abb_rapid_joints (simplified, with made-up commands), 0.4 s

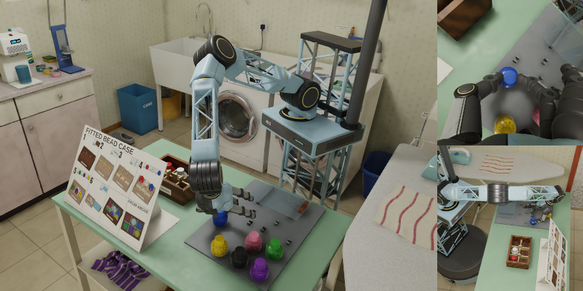R joints 1 60 51 84 -41 90 -92, 632 276 893, -38 -35 -86, -84 52 16, 24, tips 0 -25 176, 30 106 170, 0 23 178, -30 107 171. Torso joints 470. Camera 1099 1036 1670, -45 -74 -51, -86 51 1
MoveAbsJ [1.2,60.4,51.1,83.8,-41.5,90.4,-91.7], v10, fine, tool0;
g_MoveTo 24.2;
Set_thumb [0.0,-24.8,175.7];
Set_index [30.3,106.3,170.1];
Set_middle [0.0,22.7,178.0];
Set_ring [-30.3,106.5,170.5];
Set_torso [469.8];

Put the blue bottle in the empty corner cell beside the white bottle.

MoveAbsJ [3.2,56.6,52.0,85.0,-37.5,91.7,-89.6], v150, fine, tool0;
g_MoveTo 9.7;
Set_thumb [0.0,-17.0,173.1];
Set_index [30.3,95.8,175.7];
Set_middle [0.0,11.1,174.2];
Set_ring [-30.3,96.8,175.3];
